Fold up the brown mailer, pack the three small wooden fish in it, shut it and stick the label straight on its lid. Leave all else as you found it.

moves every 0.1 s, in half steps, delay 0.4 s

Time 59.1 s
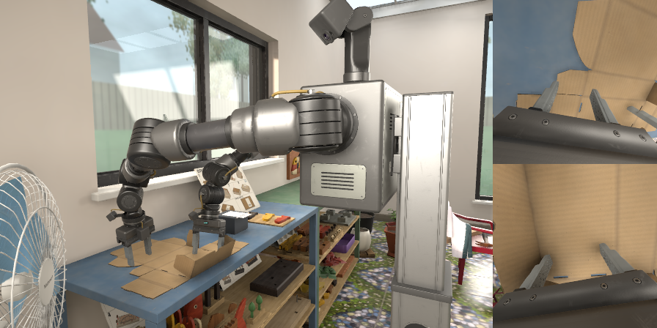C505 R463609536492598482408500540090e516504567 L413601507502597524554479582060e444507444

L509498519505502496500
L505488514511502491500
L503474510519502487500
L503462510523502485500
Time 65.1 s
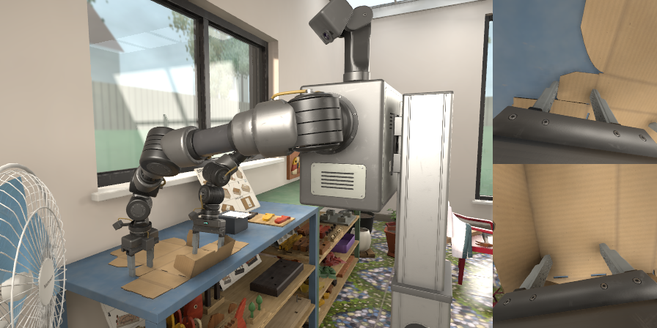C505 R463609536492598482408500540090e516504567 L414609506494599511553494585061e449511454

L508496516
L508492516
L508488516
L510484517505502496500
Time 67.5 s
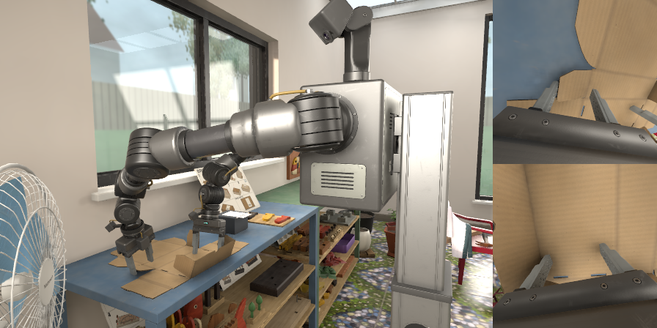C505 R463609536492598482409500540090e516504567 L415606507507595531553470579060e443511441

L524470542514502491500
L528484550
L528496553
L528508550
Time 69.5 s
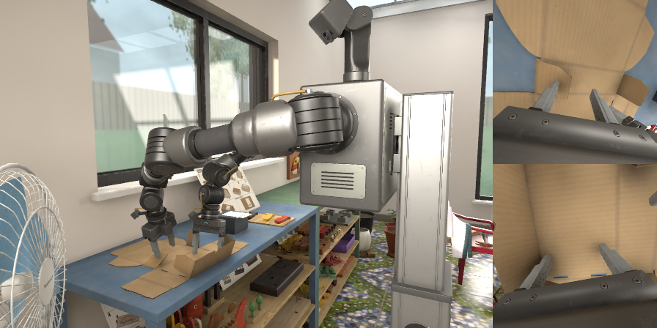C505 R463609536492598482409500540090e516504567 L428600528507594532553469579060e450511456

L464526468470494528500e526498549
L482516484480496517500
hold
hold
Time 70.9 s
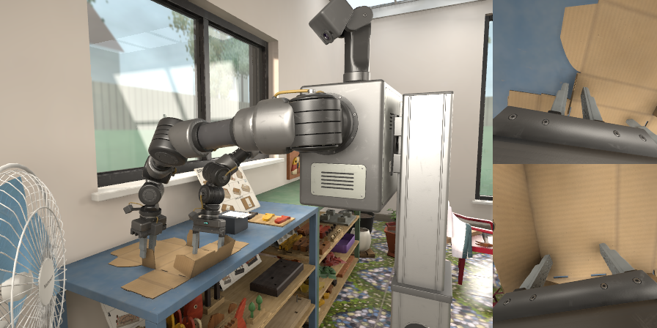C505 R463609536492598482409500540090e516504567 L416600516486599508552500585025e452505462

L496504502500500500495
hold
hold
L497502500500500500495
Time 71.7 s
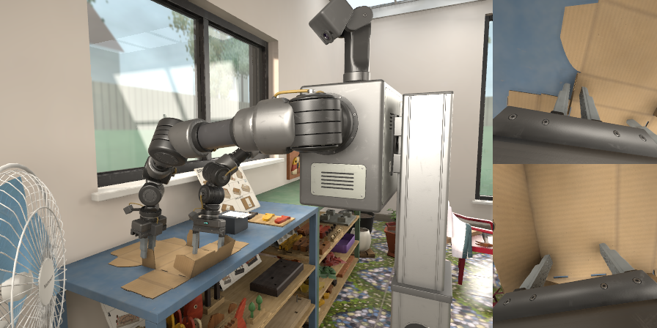C505 R463609536492598482409500540090e516504567 L416601516486599508552500585020e452505461

hold
L496504502500500500497
L497504500
hold
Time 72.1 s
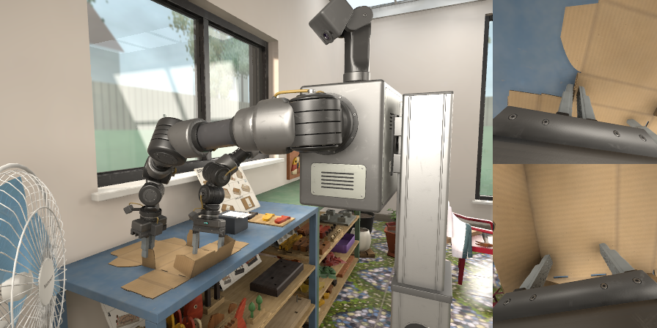C505 R463609536492598482409500540090e516504567 L416600515486599508552500585009e452505461

L498502499500500500505
L502496494502500501500
L507492490502500504500
L513488489502500504500
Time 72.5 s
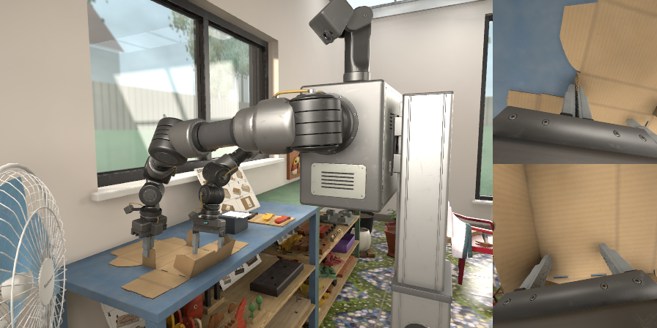C505 R463609536492598481409500540090e516504567 L416600516486599508552500585002e452505461

L518486489502502504500
L521486488502502504500
L527490487504502505505
L531492485505502506500
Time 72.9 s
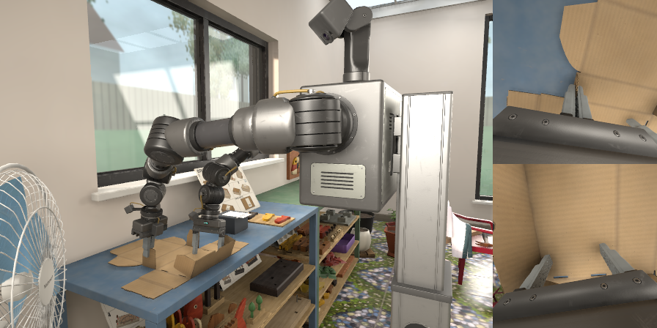C505 R463609536492598481408500539090e516504567 L417600515484598510552500585002e450504458

L532496484507504510500
L533498485509504514500
L536504484511504515500
L539510484511502515500
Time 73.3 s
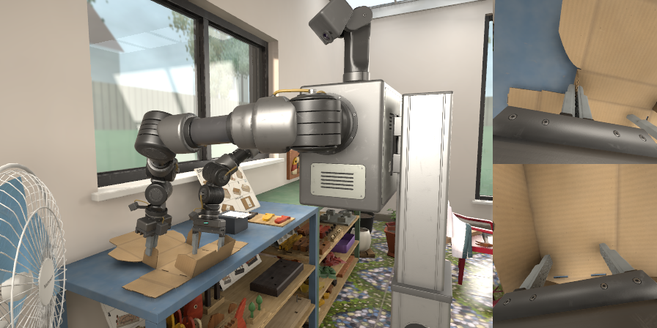C505 R463609536492598481407500538090e516504567 L420598513479597512551500586003e446501452

L536516484511502515500
L536524484511504515500
L532530486511504515500
L531536488509504514500e503526500
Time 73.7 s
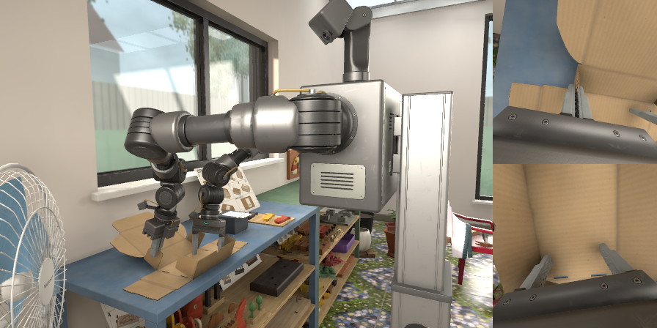C505 R463609536492598481407500537090e516504567 L425597509467593519551501586003e443500444

L524538490e503522502
L519540494494504491500e502514504
L513536499489502482500e502512504
L506528502491502486500
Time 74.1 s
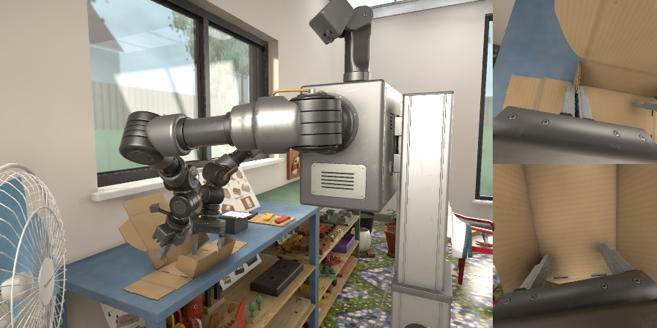C505 R463609536492598481407500537090e516504567 L431598506454585527551500586003e442503440

hold
hold
L498514506
R501518506498506499460
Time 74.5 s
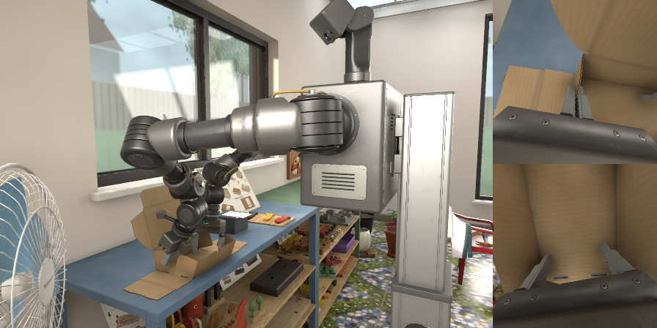C505 R463609536492598481407500538090e516504567 L434602503454584527551500586003e442505441

R501494506498506499460
R505466506500506500460
R506434502506508502473
R514420498512512507500
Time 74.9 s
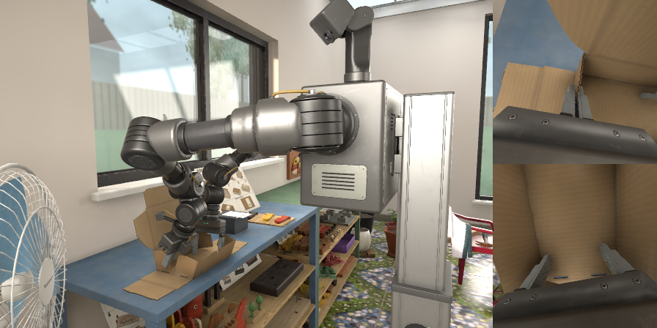C505 R463609536492598481407500538090e516504567 L435603503456586526552500586003e442505441

R526420504517516507500
R537432517519516509500
R550454537518514506500
R555478547516512505500
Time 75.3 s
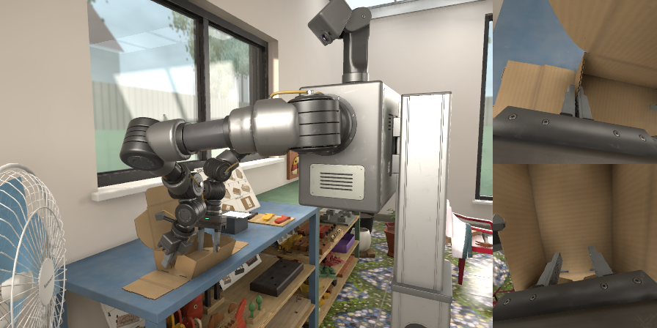C505 R464603537491598482409499541045e517499570 L434604504456586527552500585003e442505441

R535504540510508503500
R504520525
R482526514
R472522514
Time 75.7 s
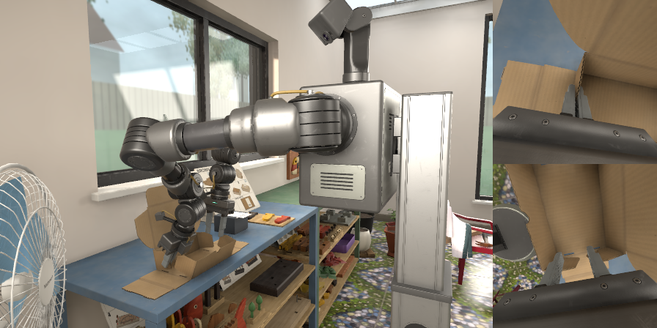C505 R470590538484599494413489548045e521487576 L434604504456586527552500585002e442506441

R474522516
R477524515 L500512500
R486520509 L500522500496500495500
L500532500
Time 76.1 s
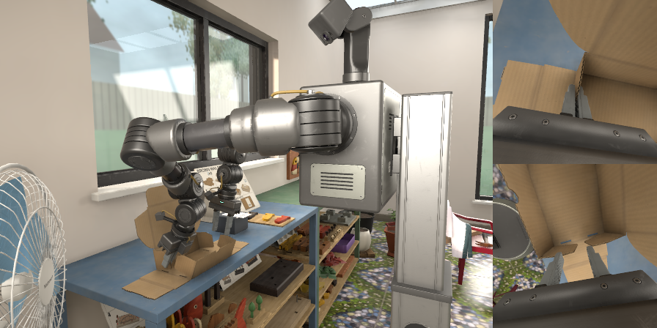C505 R475591545482598500416485551045e524487579 L435604504456586527552500585002e442506441

L499538502496500495500
R499506502 L496536502
R497490500 L494530501
R500474503500506500515
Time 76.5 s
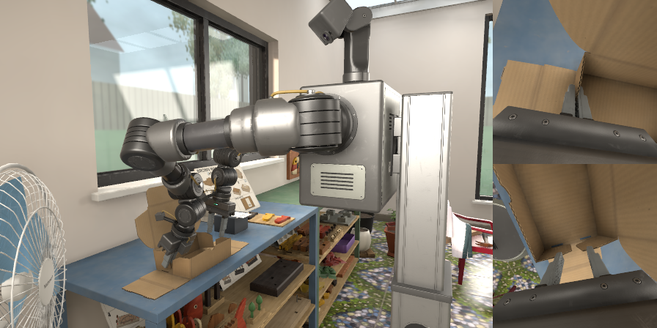C505 R470593548482598500416485551044e522489577 L435604504456586527552500585002e442506441

R513472517493536502500
R527484534486568505500e541498549
R536498546482588507500e551510559
R536506549482592507500e548512553
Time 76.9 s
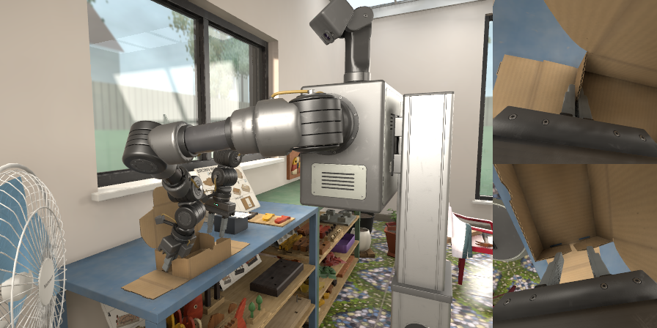C505 R470593548483598500415485551045e522489578 L435607504458587526552500585003e443508441

R532516551483592500500e541522542 L494528501
R528526553483592493500 L494530501
R522542558482590484500 L494532501
R518556560480590480500
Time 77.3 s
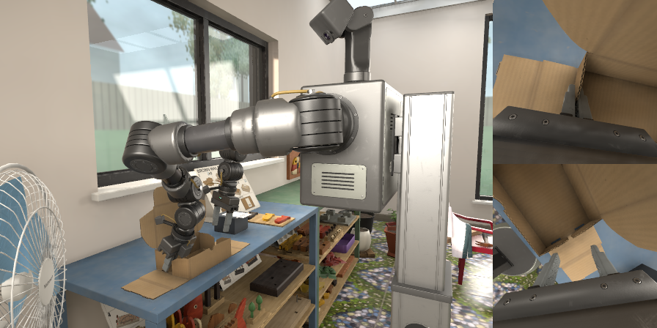C505 R475589553479598501441487580059e529488585 L435607504458587526552500585002e443508441

R516564563479590477500
R515562558479584477500
R509542539487554483500
R501518516495522494500
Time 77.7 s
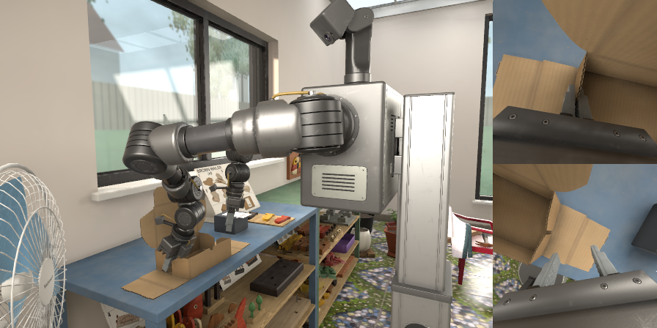C505 R482593563483599501499498600059e536493593 L435607504458587525552500585003e443508441

hold
R494502501
hold
R493514500 L497528500
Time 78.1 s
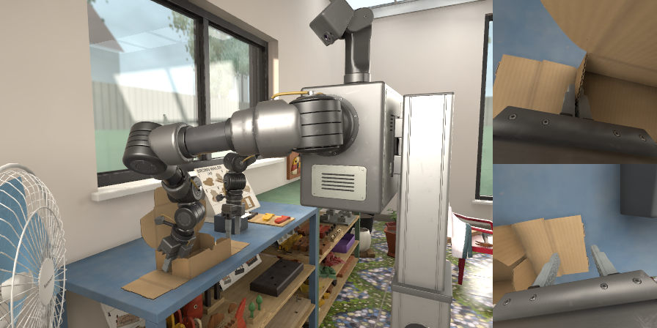C505 R485603573495600494548507587059e538504594 L435607504459587525552500585003e443508441

R493530492
R495538489501502498500
R496534492
R492522494
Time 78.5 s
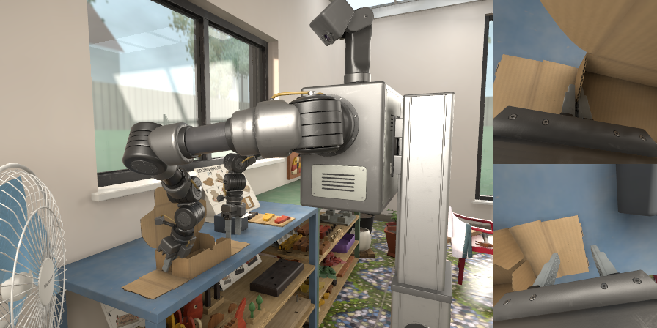C505 R485603574496600494552507585059e538504594 L435608504459587525552500585002e443508441

R489512492
R487504488
R485504487
R487504488
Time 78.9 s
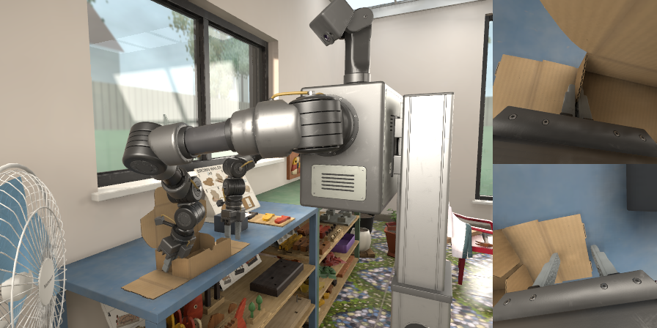C505 R485609572496600495553507585059e536508592 L435608504459587525552500585002e443508441

R488502489
R488498489
R488496489
R487492488496498502500
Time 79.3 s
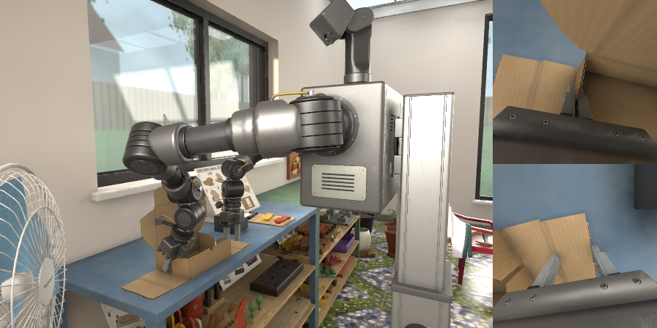C505 R484610571497600495553505585061e535509591 L435608504459587525552500585002e443508441

R487488488 L496526499
R487484488
R485480487493500502500
R485474484491500506500
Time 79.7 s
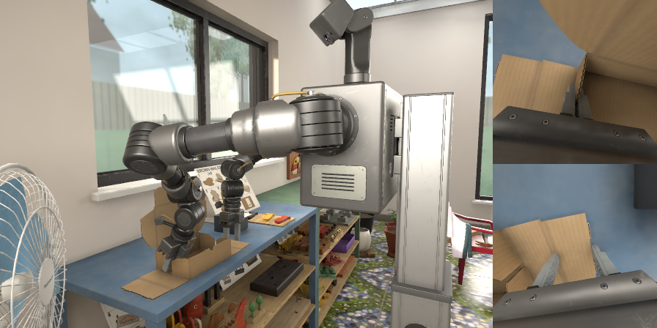C505 R484609571497600496553505585061e534508590 L435608504459587525552500585002e443508441

R481468481488500506500
R479466477487498508500 L497526500
R477468473486498509500e515480513
R475470470485498511500
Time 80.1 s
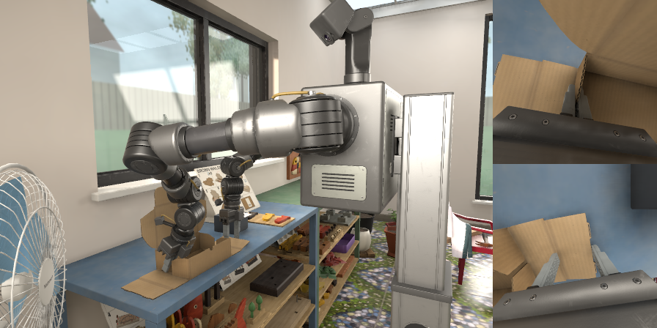C505 R484606570497600496553505585061e535506591 L435608504458587525552500585002e443508441

R473472466484500508500
R472480464485500507500
R472488464487498508500
R473494466487498508500
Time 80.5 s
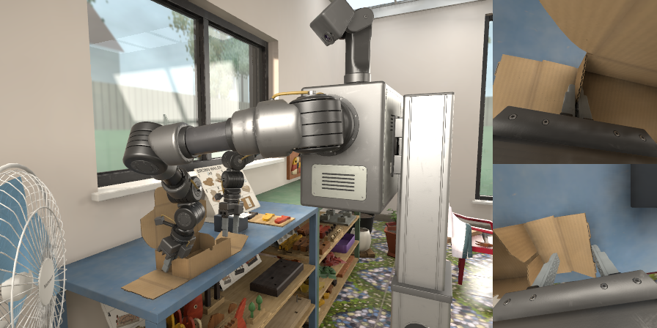C505 R482600568494599490552512584062e537503593 L435608504458587525552500585002e443508441

R474502468487500508500
R487506488497500508460
R507508520513500509460
R525508560526500509460
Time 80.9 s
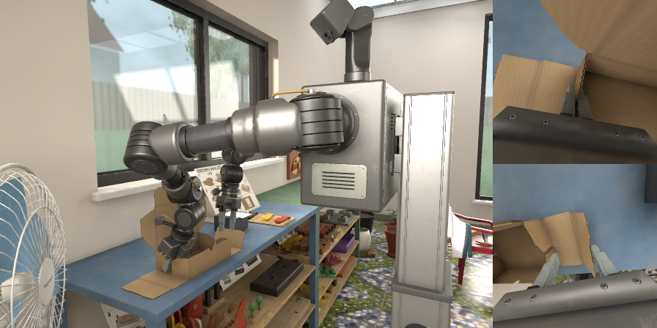C505 R479593563490598483552520583060e538500594 L435608504458587525552500585002e443508441

R530506591529502511500
R528514607529502511460
R519530606525502513470
R507556582519502511500
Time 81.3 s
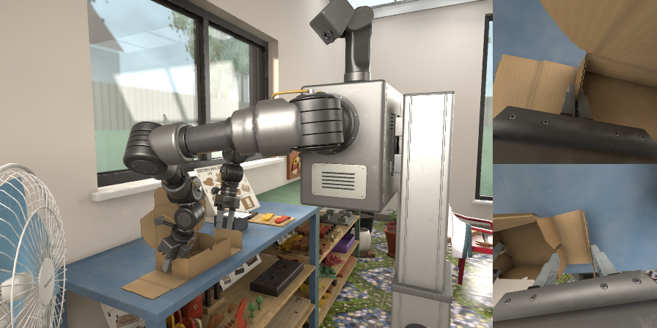C505 R478592560485597483551522583059e539500595 L435608504458587525552500585002e443508441

R492580549e507546500
R485578514e483544485
R480554490
R480516480
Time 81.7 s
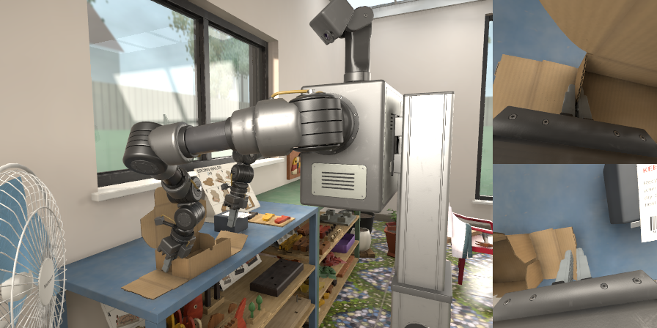C505 R483595579476597502550511586001e548500602 L435608504458587525552500585002e443508441

R480486476
R481466479500500500515
R483464480497498500500
R481468481496498502530
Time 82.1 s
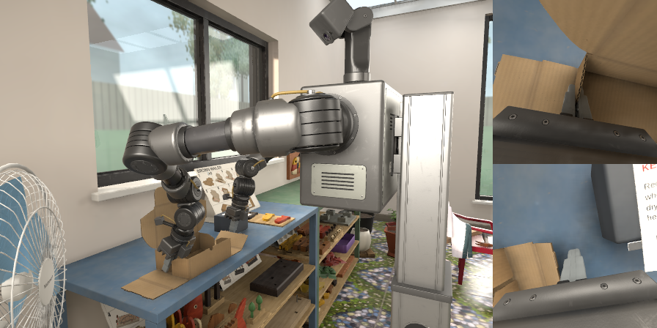C505 R482608584474596506550508586000e547508601 L435608504458587525552500585002e443508441

R481472479493498502500
R476470472489496505529
R470464466484496508500
R466462458479494515524
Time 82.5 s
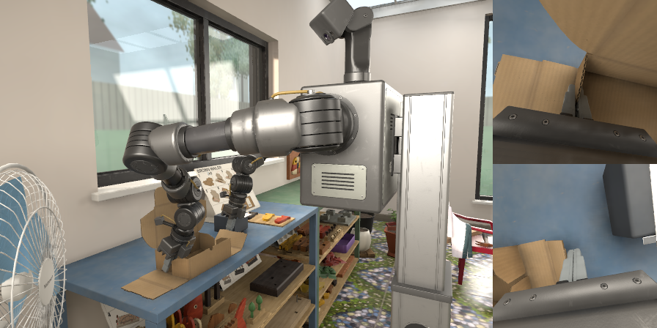C505 R480604580473596506550509586000e545505599 L435608504459587525552500585002e443508441

R463470453477492521500
R460482446477490528506
R456492438480490530500
R456502435486490532500e515540503
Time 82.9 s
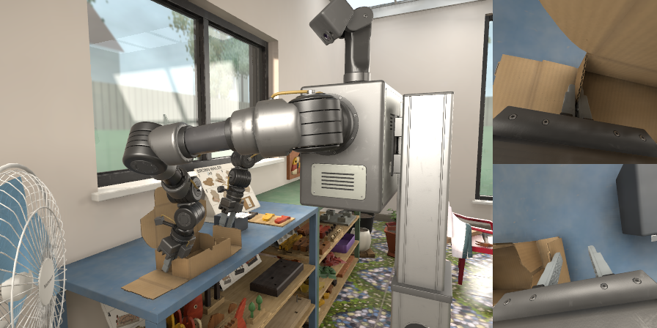C505 R476596575470595499548517586050e546502600 L435608504459587525552500585002e443508441

R456510435492490531500e505542496
R461520444499492529492e497544490
R465530452505494524500
R476536462517502515485
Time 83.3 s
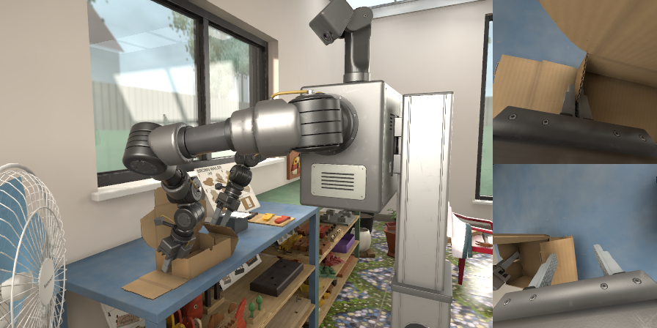C505 R469591564455588483539536585070e550506603 L434608504459587525552500585002e443508441

R487538471532514501500
R494538478541524491494
R491538489546528484500
R490538497543530482490
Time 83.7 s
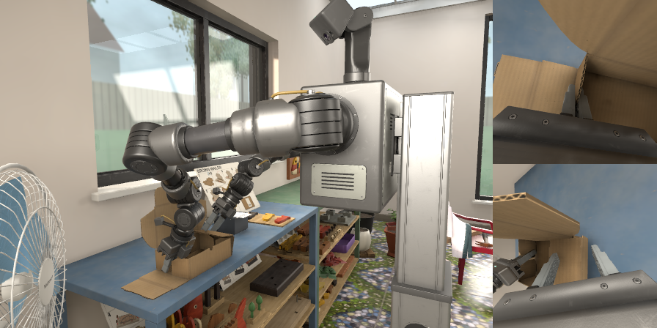C505 R462593553440577479526544586062e550514601 L434608504458587525552500585002e443509441

R491534509540528479500
R494530508527522483490
R499524512514512491487
R501520508
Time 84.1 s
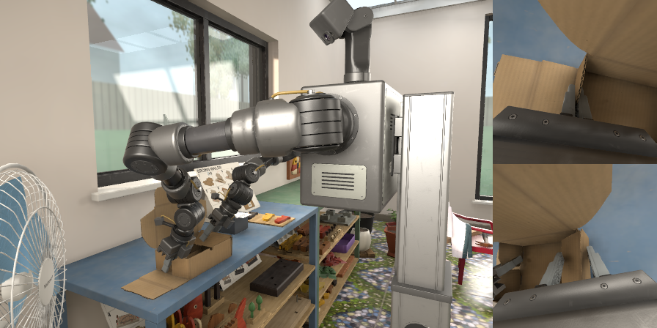C505 R460599548441580505538522590044e537516591 L434608504458587525552500585002e443509441

hold
hold
hold
hold
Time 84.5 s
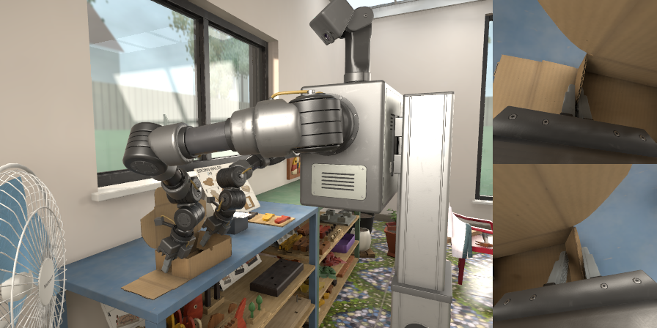C505 R460602550451582530552500585026e525518576 L434608504458587525552500585002e443509441

hold
hold
R499516502500500497497
R500526503
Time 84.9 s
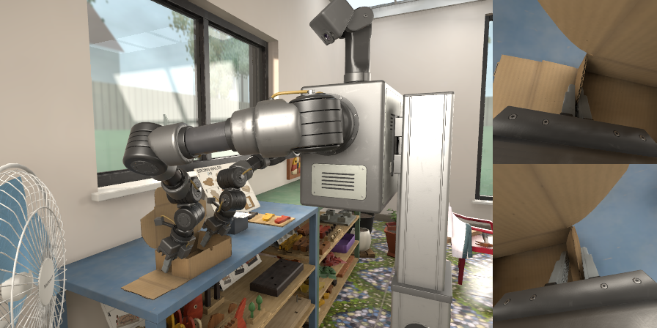C505 R460603550450581530552500585024e525518577 L434608504458587525552500585002e443509441

R502538504
R502550504
R504558505
R502556504
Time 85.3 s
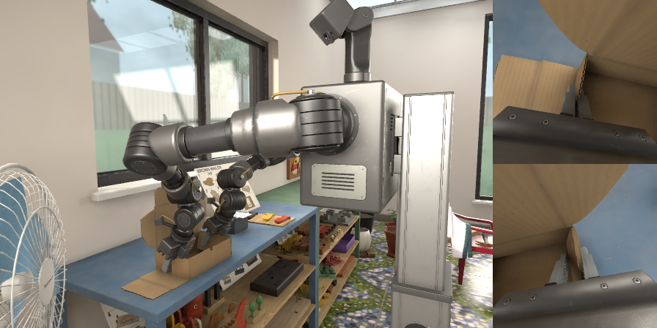C505 R460603550450581530552500585023e525518577 L434608504458587525552500585002e443509441

R501550506
R492504504500500503500 L494506505
hold
hold
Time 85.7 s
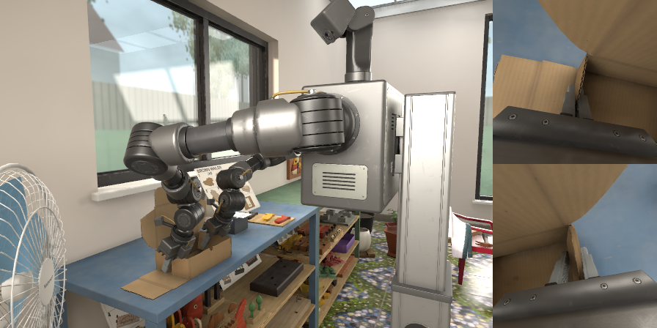C505 R461605550453583529553500585023e525519576 L434608504458587525552500585002e443509442

L502506501
hold
L502508501500500500507
R502510504509498509497 L507516500
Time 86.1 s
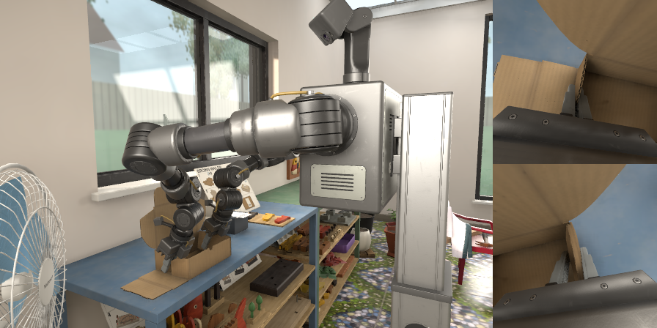C505 R460605550457586527554501584022e525519576 L433608504459588525552500585002e443508441

R509518504512496514500 L513524499501500498500
R512516507514494515500 L514528498
R512512507
R504510508
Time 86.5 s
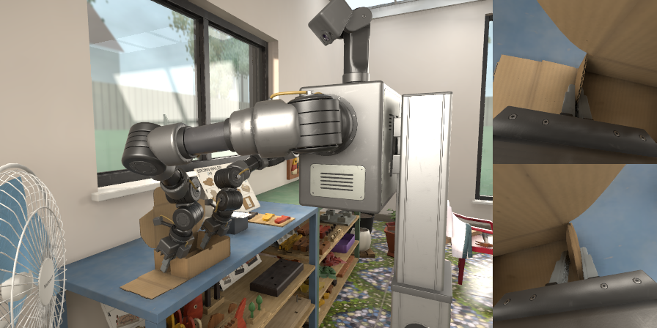C505 R460605550456585528554501584022e525519576 L433608504458587525552500585002e443508441

hold
hold
hold
R498520506506496509496 L501526498500500500500
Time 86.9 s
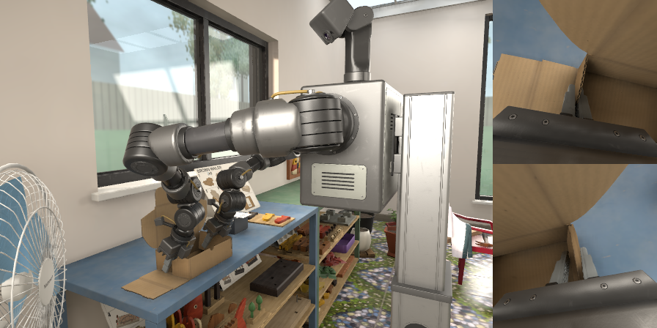C505 R462604550453583530553499585022e525519577 L435608504459587526552500585003e443509441

R495530504
R496542505
R496552505506496509506
R496554505
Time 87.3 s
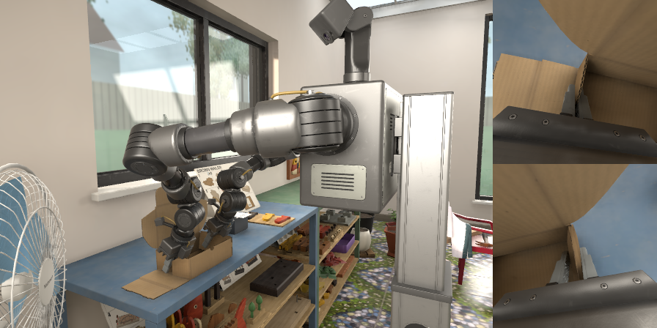C505 R462604550452582530553500585021e525519577 L435608504459588525552500585003e443509441

R495550506
R495536506
R497522508
R497514508508494513506
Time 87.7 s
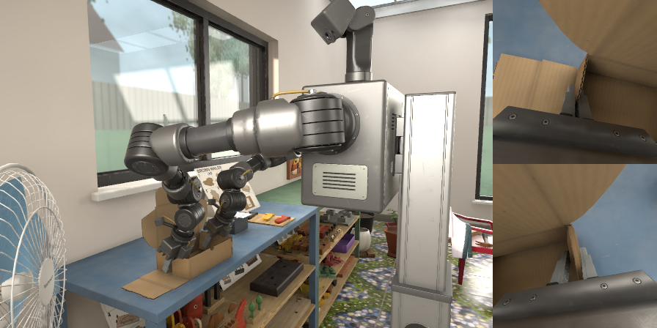C505 R462605550453583530554500584020e525520577 L435608504459588525552500585003e443509442

R497508508
R497506508
hold
R498508506507494510506
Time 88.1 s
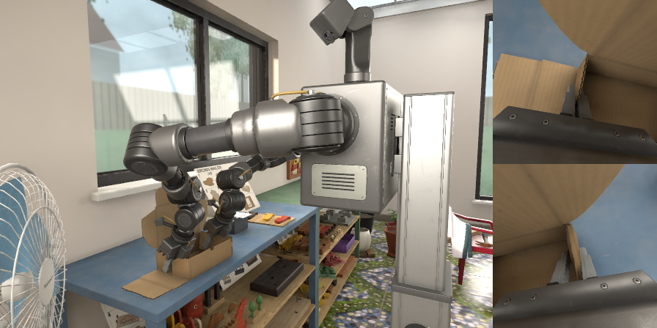C505 R462605550454584530554500584019e525520577 L435608504459588525552500585003e443509442

R498510506
R498510506507494508506
hold
hold
